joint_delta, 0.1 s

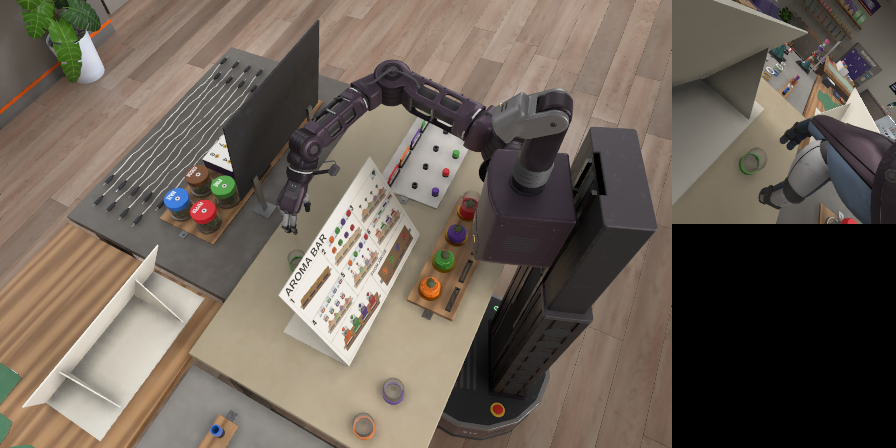R joints 99 32 -104 86 114 -48 -25, 547 -22 165, -1 0 -100, 34 94 0, 60, tips 13 3 104, 20 75 105, 5 75 105, -9 34 55, -18 32 50. Torso joints 667. Base. Camera 262 637 1201, 15 -53 -83, -98 -16 -8

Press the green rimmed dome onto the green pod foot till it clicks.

R444439484448471554500501t500500500i500500500r500500500l500500500 T501 B500500500
